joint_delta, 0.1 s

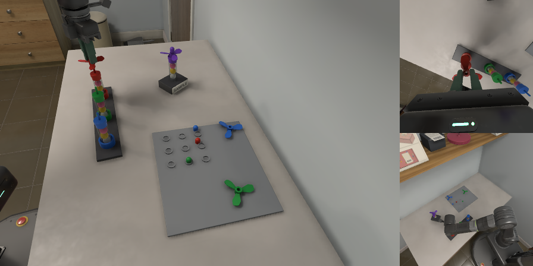R joints -66 34 80 0 65 15, 323 442 163, 0 0 -100, 78 -63 0, 17. Torso joints 400. Base. Camera 670 -244 573, 1 69 -72, 100 4 5

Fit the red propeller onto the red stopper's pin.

R501502502500497504495 B500500500
